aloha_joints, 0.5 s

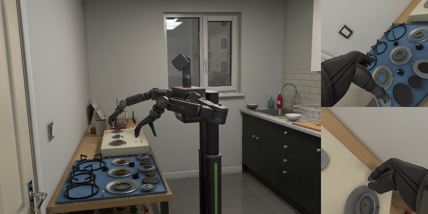R joints 93 74 -109 72 99 -38 -4, 559 -529 147, -1 0 -100, 100 0 -1, 3, tips 13 30 104, 21 43 106, 5 48 105, -8 36 47, -18 35 42. L joints 129 102 -117 123 84 -66 9, 413 395 260, 0 0 -100, -97 25 0, 81, tips 13 10 103, 18 -89 104, 3 -90 105, -11 -90 102, -24 -88 86. Torso joints 825. Base. Camera 627 1825 609, -20 -97 -14, -98 21 -3
[2.250, 1.786, -2.048, 2.147, 1.469, -1.159, 0.152, 1.00, 0.013, 0.010, 0.103, 0.018, -0.089, 0.104, 0.003, -0.090, 0.105, -0.011, -0.090, 0.102, -0.024, -0.088, 0.086, 1.621, 1.291, -1.908, 1.259, 1.721, -0.662, -0.072, 0.04, 0.013, 0.030, 0.104, 0.021, 0.043, 0.106, 0.005, 0.048, 0.105, -0.008, 0.036, 0.047, -0.018, 0.035, 0.042, 0.825, 0.000, 0.000, 0.000]

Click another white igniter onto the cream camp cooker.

[2.249, 1.794, -2.049, 2.134, 1.477, -1.155, 0.131, 1.00, 0.013, 0.010, 0.103, 0.018, -0.089, 0.104, 0.003, -0.090, 0.105, -0.011, -0.090, 0.102, -0.024, -0.088, 0.086, 1.632, 1.294, -1.912, 1.280, 1.693, -0.666, -0.042, 0.00, 0.013, 0.037, 0.102, 0.019, 0.040, 0.104, 0.005, 0.044, 0.103, -0.008, 0.036, 0.047, -0.018, 0.035, 0.042, 0.825, 0.005, -0.062, -0.046]
